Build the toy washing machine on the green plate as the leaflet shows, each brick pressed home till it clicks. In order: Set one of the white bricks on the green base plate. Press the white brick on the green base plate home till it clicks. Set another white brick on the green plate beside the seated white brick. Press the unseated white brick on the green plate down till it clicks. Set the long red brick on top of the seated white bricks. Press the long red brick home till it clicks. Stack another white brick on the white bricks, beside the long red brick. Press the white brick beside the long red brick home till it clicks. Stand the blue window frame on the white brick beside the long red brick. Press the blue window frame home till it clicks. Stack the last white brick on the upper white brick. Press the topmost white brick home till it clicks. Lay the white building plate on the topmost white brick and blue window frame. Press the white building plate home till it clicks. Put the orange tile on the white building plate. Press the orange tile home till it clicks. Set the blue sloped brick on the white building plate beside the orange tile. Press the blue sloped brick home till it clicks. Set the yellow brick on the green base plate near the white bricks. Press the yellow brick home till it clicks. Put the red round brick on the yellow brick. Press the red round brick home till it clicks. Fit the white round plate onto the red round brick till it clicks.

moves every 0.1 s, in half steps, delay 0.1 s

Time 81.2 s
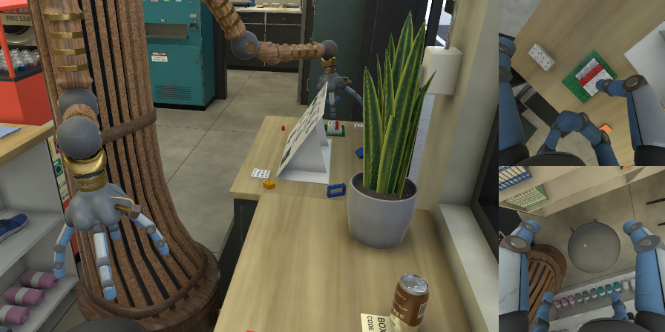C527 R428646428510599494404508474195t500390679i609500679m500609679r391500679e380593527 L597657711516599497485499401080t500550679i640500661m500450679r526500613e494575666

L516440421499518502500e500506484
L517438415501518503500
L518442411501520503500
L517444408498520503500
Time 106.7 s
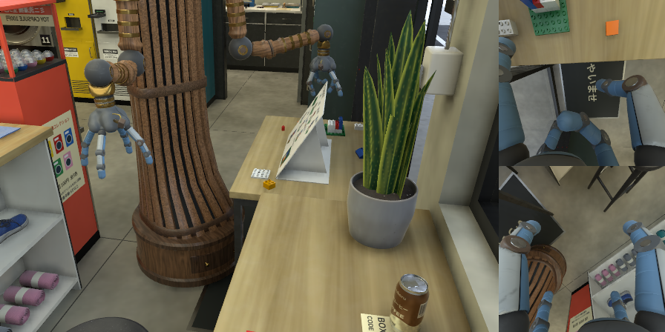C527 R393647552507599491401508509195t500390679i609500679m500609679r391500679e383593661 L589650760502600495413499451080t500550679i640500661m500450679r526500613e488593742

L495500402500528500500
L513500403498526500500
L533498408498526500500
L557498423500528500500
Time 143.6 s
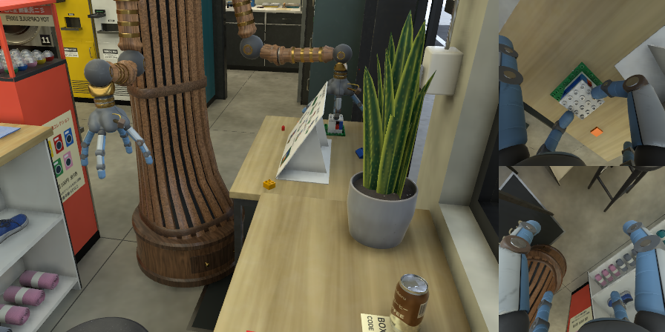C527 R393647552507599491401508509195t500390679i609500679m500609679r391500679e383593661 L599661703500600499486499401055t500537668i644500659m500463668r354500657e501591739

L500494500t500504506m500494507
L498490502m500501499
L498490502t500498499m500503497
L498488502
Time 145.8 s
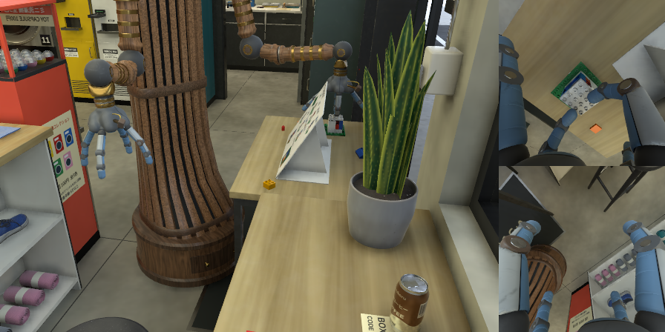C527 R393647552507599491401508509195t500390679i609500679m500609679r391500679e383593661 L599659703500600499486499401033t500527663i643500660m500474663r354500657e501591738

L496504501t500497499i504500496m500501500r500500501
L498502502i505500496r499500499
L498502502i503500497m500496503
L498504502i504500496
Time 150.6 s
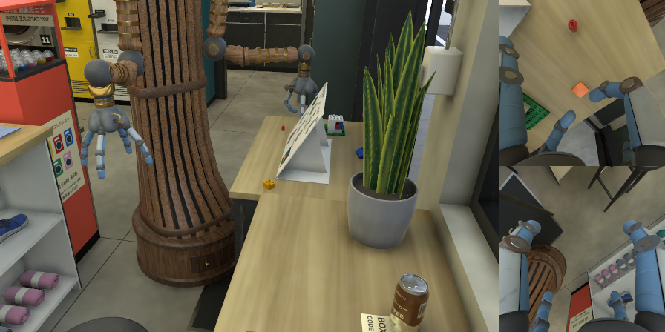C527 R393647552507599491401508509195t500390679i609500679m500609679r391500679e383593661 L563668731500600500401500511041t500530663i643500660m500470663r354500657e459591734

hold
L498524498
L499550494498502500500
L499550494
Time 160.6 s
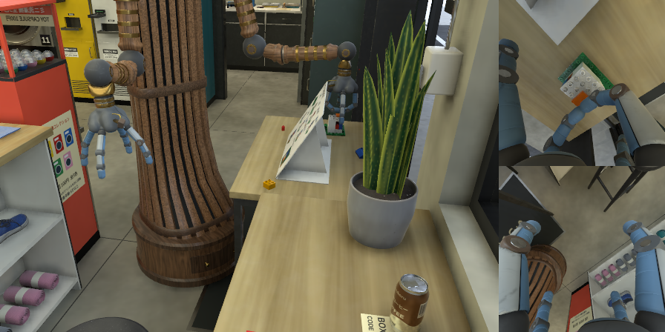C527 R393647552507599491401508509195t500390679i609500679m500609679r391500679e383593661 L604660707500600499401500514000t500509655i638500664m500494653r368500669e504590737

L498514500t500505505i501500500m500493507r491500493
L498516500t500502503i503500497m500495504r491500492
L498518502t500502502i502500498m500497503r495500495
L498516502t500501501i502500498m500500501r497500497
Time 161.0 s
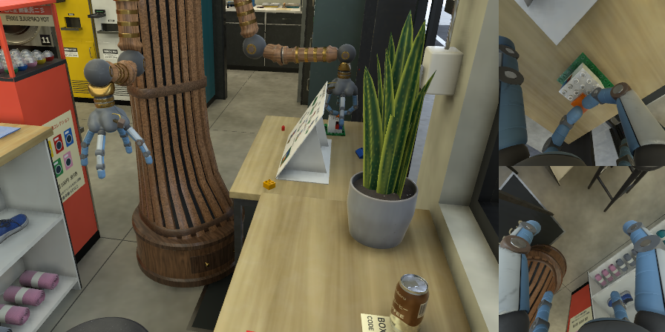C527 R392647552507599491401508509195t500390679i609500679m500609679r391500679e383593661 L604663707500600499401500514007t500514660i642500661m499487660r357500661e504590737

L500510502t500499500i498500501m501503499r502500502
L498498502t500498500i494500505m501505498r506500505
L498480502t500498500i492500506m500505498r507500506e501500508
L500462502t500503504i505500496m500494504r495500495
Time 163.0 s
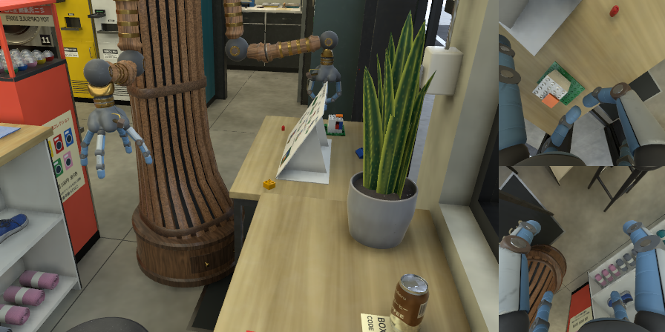C527 R392647552507599491401508509195t500390679i609500679m500609679r391500679e383593661 L587650717500600498401500514012t500516663i646500658m500484663r357500660e484593737

L525498454
L509498485
hold
hold
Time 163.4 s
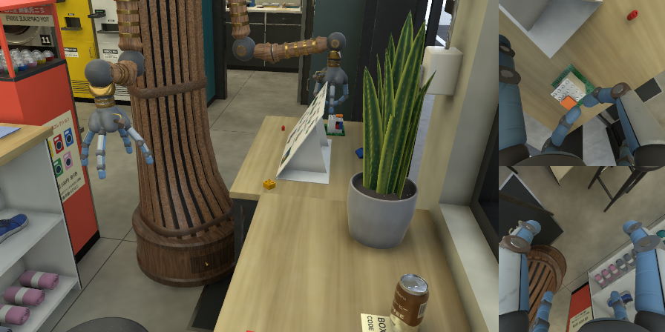C527 R393647552507599491401508509195t500390679i609500679m500609679r391500679e383593661 L592650709499600499401500514012t500516663i646500658m500484663r357500660e492592737

hold
hold
Lt500510503i504500496m500498504r495500496
Lm500489507r502500502
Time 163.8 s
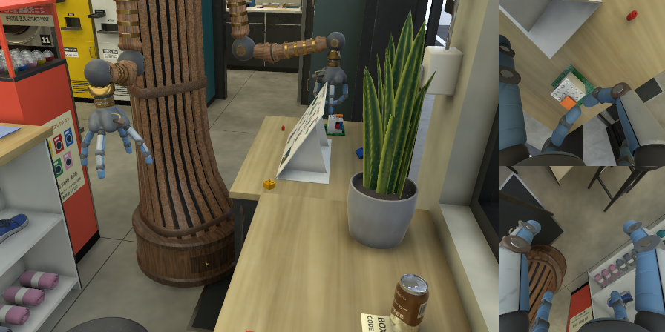C527 R393647552507599491401508509195t500390679i609500679m500609679r391500679e383593661 L592650709500600499401500514012t500516663i646500658m500484663r356500660e492592737

Lt500511503i504500496m500488507r511500509
Lt500511502i504500495m500488506
Lt500511502i504500495m500488506r513500509
Lt500509501i504500495m500487505r513500509
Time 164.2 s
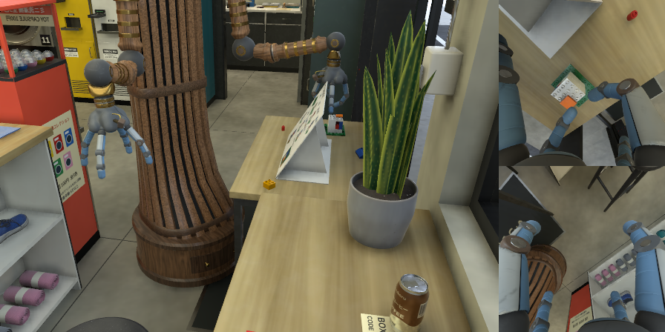C527 R393647552507599491401508509195t500390679i609500679m500609679r391500679e383593661 L592650709500600499401500514040t500531667i648500655m500472671r365500667e492592737

Li505500495m500487505r513500508
Li505500495m500487504r514500508
Lm500488503r514500507
Lt500502503i503500497m500492502r514500507
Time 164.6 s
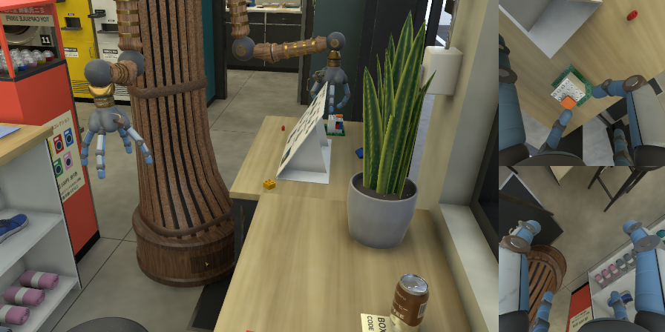C527 R393647552507599491401508509195t500390679i609500679m500609679r391500679e383593661 L592650709500600499401500514062t500537668i651500652m500456677r381500677e492592737

Lt500505506r515500506
Lt500507508r515500505
L500496500t500509507r515500505
L505480495500504500500t500507505r515500504
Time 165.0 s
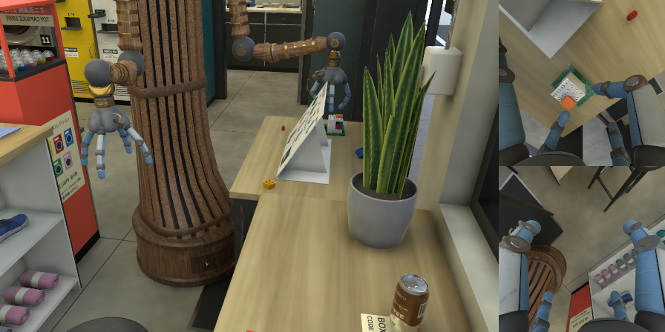C527 R393647552507599491401508509195t500390679i609500679m500609679r391500679e383593661 L592650709500600499401500514074t500544675i653500651m500450679r399500684e492592737

L514462488500510500500r515500504
L522452480500518500500t500502501r515500503
L530452469502526500500r515500502
L530456459502530500500r515500502
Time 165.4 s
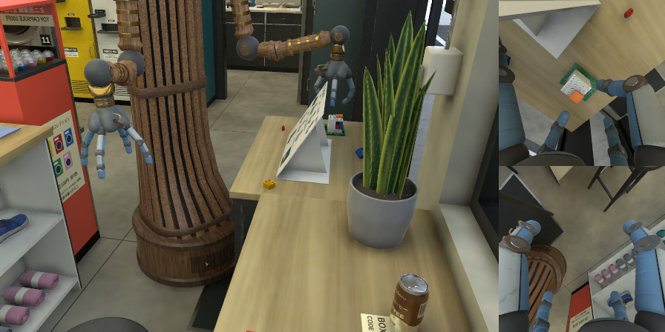C527 R393647552507599491401508509195t500390679i609500679m500609679r391500679e383593661 L596642705500600499403500524080t500549679i653500651m500450679r416500688e497592737

L527462452500532500500r515500501
L522470445500532498500r515500501
L517478440500530498500r515500500
L515486438500530498500r515500499e548486494
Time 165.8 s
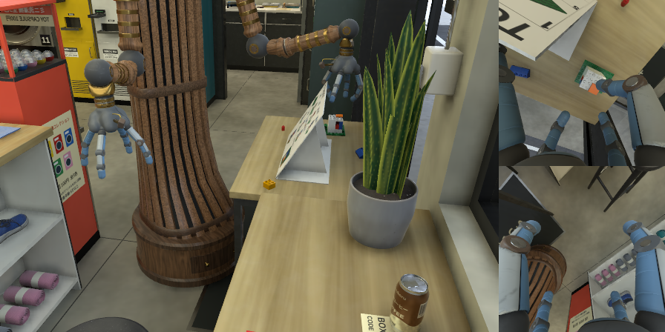C527 R393647552507599491401508509195t500390679i609500679m500609679r391500679e383593661 L602634694500600500412500547080t500550679i653500651m500450679r434500690e508589736

L516490436500530498500r515500499
L514496435500530500500r515500498
L512498433500530500500r515500498
L514500435500530498500r515500497
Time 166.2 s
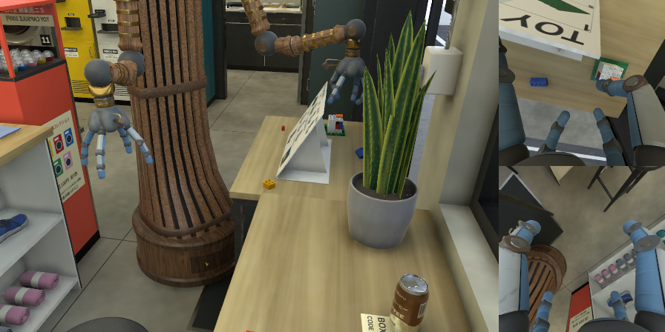C527 R393647552507599491401508509195t500390679i609500679m500609679r391500679e383593661 L605633679501600502426499567080t500550679i653500651m500450679r452500689e518586734

L514504435500530498500r515500496
L516508436498530498500r515500496
L518510436498530498500r514500495
L517516438498530498500r514500495
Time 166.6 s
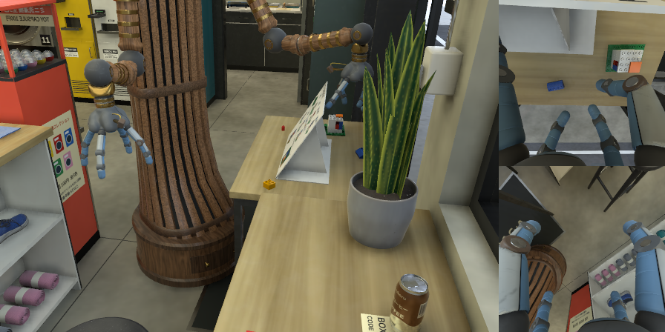C527 R393647552507599491401508509195t500390679i609500679m500609679r391500679e383593661 L609635664502600502443499582080t500550679i653500651m500450679r470500684e527581729

L515522440498530498500r514500494
L512530445498530498500r513500494
L509538451498530498500r513500493
L508544455498530498500r513500493
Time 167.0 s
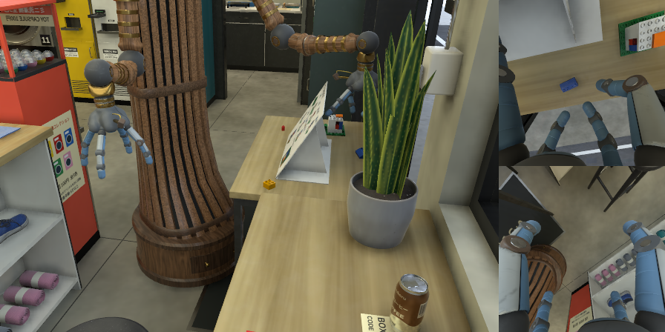C527 R393647552507599491401508509195t500390679i609500679m500609679r391500679e383593661 L613641650503600502464499593080t500550679i653500651m500450679r486500677e535576723

L509550461498530498500r513500492
L508554469498530498500r512500492
L510552477499526496500r512500491
L509544485498518498500r511500491
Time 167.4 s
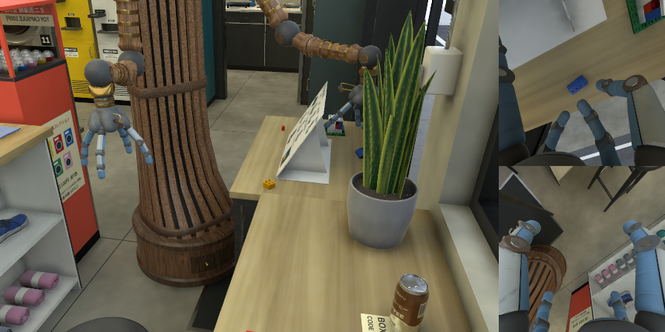C527 R393647552507599491401508509195t500390679i609500679m500609679r391500679e383593661 L615653642504600502487499599080t500550679i653500651m500450679r501500668e540572717

L505534493498510498500r511500490
L500518498r510500490
Lr510500490
L498498502498500500500r509500489
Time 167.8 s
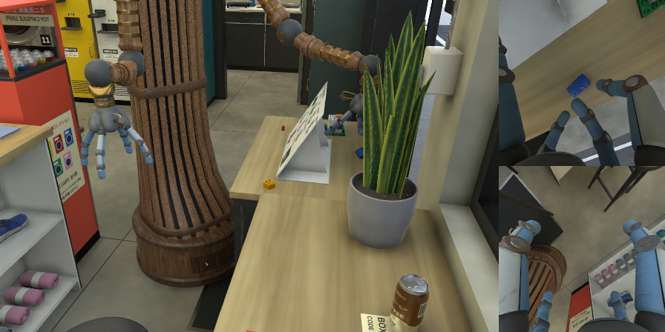C527 R393647552507599491401508509195t500390679i609500679m500609679r391500679e383593661 L616659640505600501494499600080t500550679i653500651m500450679r514500656e541570714

L497498504r509500489
Lr507500491
L500502500r504500492
L496524497r502500494
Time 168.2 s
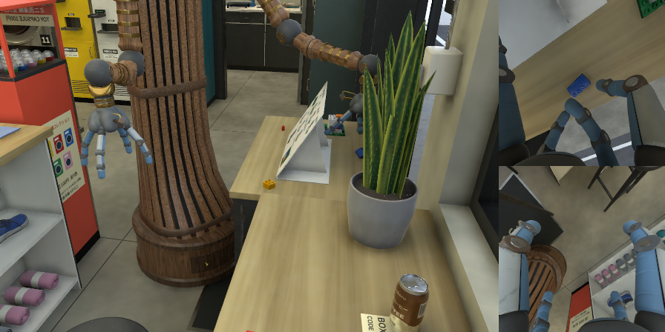C527 R393647552507599491401508509195t500390679i609500679m500609679r391500679e383593661 L616659640505600500494500600080t500550679i653500651m500450679r524500644e541571714

L497546495r501500495
L497552495r501500495
L498544498r501500495
L498534502r501500495
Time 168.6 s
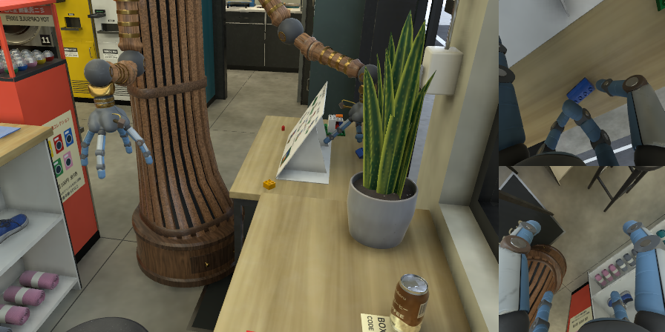C527 R393647552507599491401508509195t500390679i609500679m500609679r391500679e383593661 L616669639505600501494500600080t500550679i653500651m500450679r526500637e542569710

L498524502r501500495
L500518502r501500495
L500512500r501500495
L498504502r500500495
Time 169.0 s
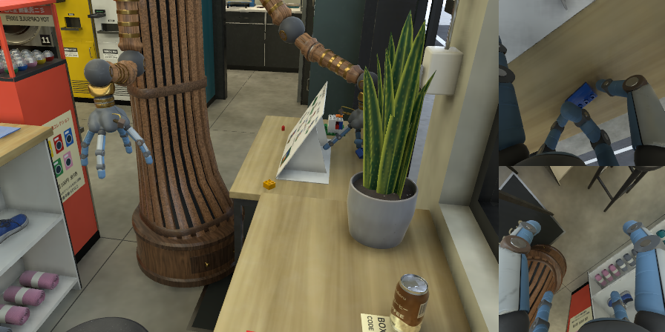C527 R393647552507599491401508509195t500390679i609500679m500609679r391500679e383593661 L616675639505600500493500600080t500550679i653500651m500450679r527500631e543567707

L498500502r500500496
Lr500500496
Lr500500495
hold
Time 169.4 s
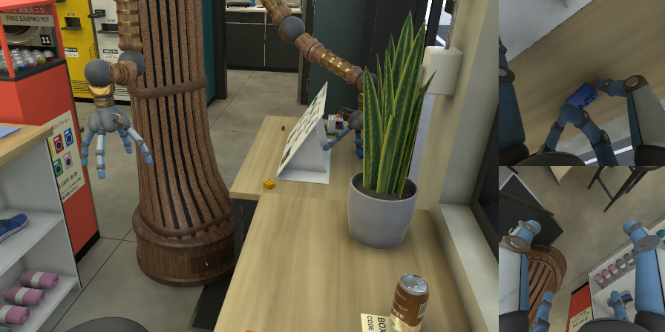C527 R393647552507599491401508509195t500390679i609500679m500609679r391500679e383593661 L616676639505600500494500600080t500550679i653500651m500450679r527500626e543567707

Lr500500496
Lr500500496
L495496503r499500496
Lr499500496
Lr499500496
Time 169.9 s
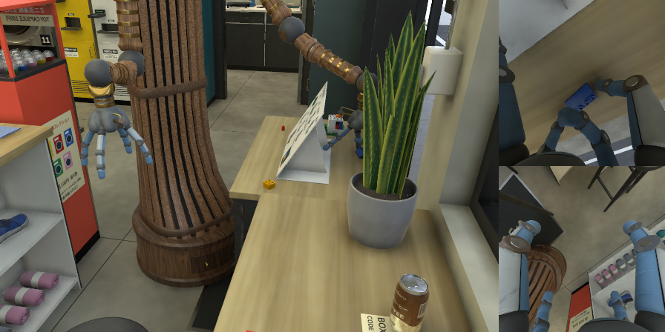C527 R393647552507599491401508509195t500390679i609500679m500609679r391500679e383593661 L616676639505600500494500600080t500550679i653500651m500450679r527500619e543567707

Lr499500495
hold
Lt500490500m500507501
hold
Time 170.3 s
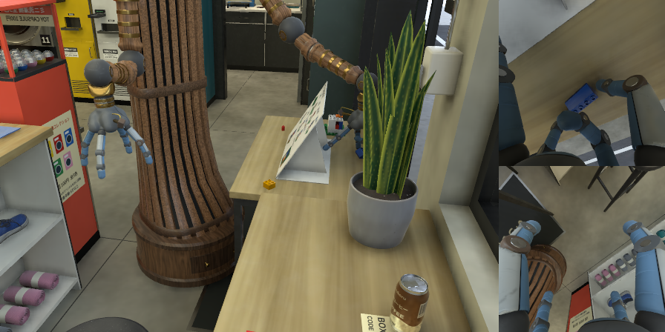C527 R393647552507599491401508509195t500390679i609500679m500609679r391500679e383593661 L616676639505600500494500600080t500550679i653500651m500450679r526500614e543567707

Lm500508500
Lm500506499
hold
hold
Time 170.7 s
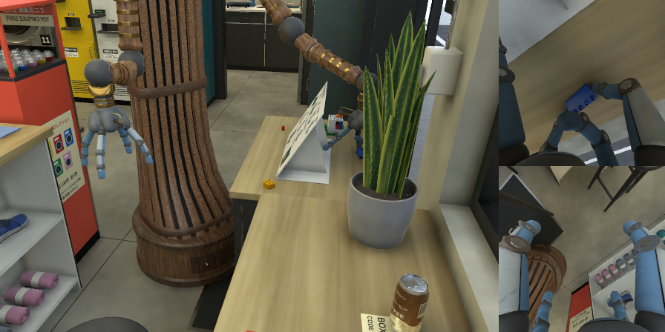C527 R393647552507599491401508509195t500390679i609500679m500609679r391500679e383593661 L616676639505600500494500600062t500540679i653500651m500458679r526500614e543567707

Lt500499500m500503500
Lm500504499
Lt500498500m500505499
Lm500506499
Lt500497499
Lm500506498
hold
L500488502
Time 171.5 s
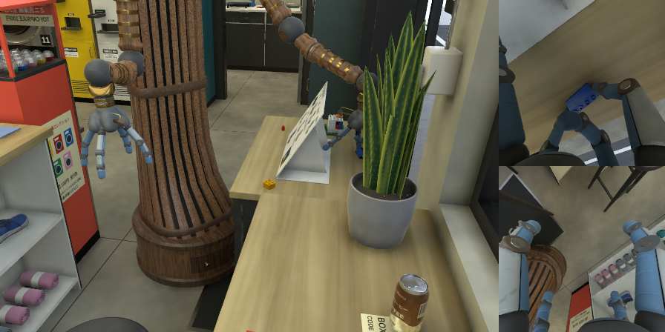C527 R393647552507599491401508509195t500390679i609500679m500609679r391500679e383593661 L616676639505600500494500600060t500540679i653500651m500461679r526500614e543567707

L498470502500496500500
L498460502500486500500
L498460502500474500500e505498505
L498462502500466500500e506496503
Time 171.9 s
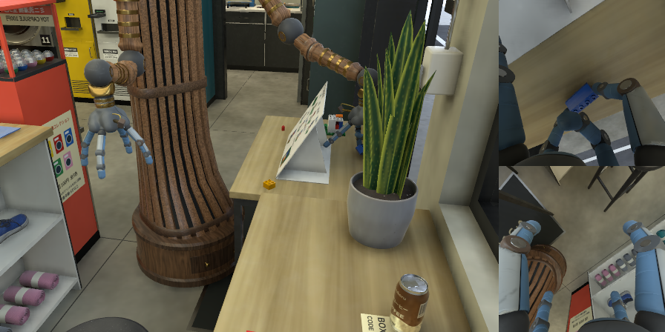C527 R393647552507599491401508509195t500390679i609500679m500609679r391500679e383593661 L616670639506600500489500599060t500541679i653500651m500461679r526500614e542569710

L500462502500464500500e502498498
L497464506502462502500e500500498
L497462508500462502500
L496464511500464500500
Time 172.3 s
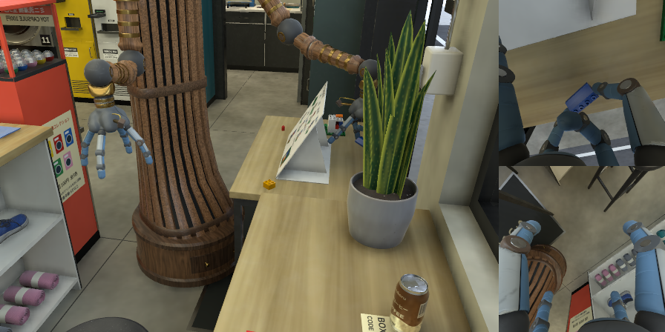C527 R393647552507599491401508509195t500390679i609500679m500609679r391500679e383593661 L616662639505600502462500592060t500541679i653500651m500461679r526500614e541569711

L493466517502464500500
L490472523502464500500
L491476527500464500500
L489480528500464500500
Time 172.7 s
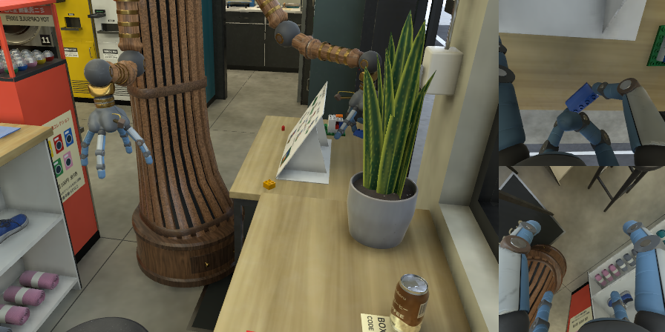C527 R393647552507599491401508509195t500390679i609500679m500609679r391500679e383593661 L615655643504600504437500578060t500541679i653500651m500461679r526500614e539572714

L486484530502464500500
L488488534502464500500
L488494534500464500500
L487496536500464500500
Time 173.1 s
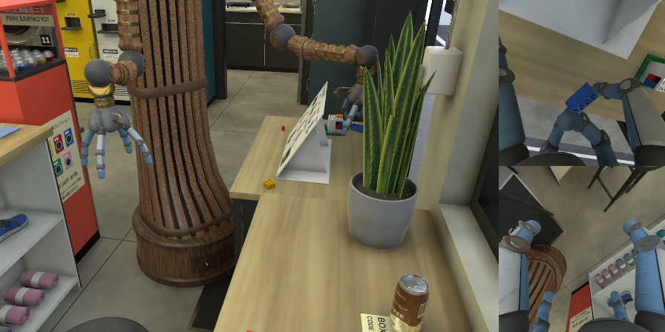C527 R393647552507599491401508509195t500390679i609500679m500609679r391500679e383593661 L612652649503600505418500557060t500541679i653500651m500461679r526500614e534576717

L485498536502464500500
L488498534502464500500
L488500534500464500500
L485500536500462500500
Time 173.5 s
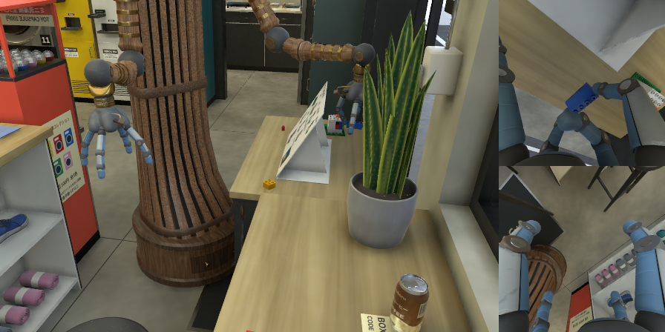C527 R393647552507599491401508509195t500390679i609500679m500609679r391500679e383593661 L610651657501600505405500531060t500541679i653500651m500461679r526500614e529580720

L486498534500464500500
L488498534500464500500
L487498536502464502500
L487498536502464502500
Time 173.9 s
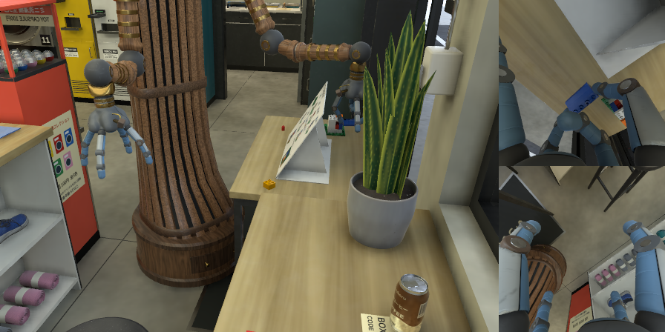C527 R393647552507599491401508509195t500390679i609500679m500609679r391500679e383593661 L607651665500600505400500502060t500541679i653500651m500461679r526500614e523583723

L488500534500464500500
L487498536500464500500
L485498536502464500500
L488498534502464500500
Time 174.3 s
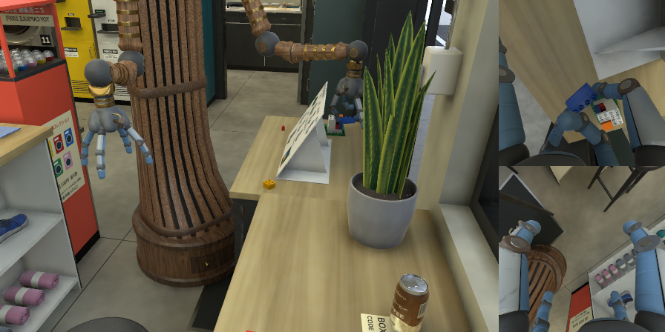C527 R393647552507599491401508509195t500390679i609500679m500609679r391500679e383593661 L604651673498600505403499474060t500541679i653500651m500461679r526500614e518585726

L486500534500464500500
L487500536500462500500
L485500536500464500500
L487498536500464500500
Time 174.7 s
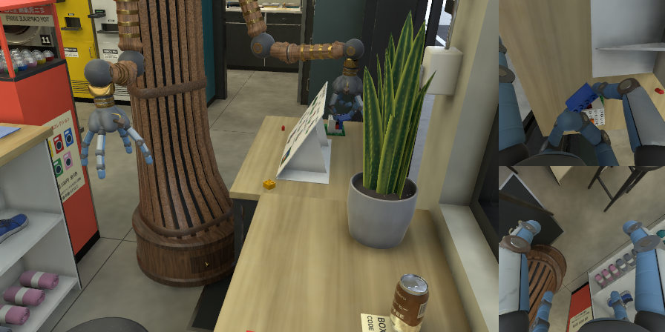C527 R393647552507599491401508509195t500390679i609500679m500609679r391500679e383593661 L602651680496600504415499447060t500541679i653500651m500461679r526500614e513587728

L488498534502464500500
L486498534502464500500
L488498534500464500500
L487500536500464500500
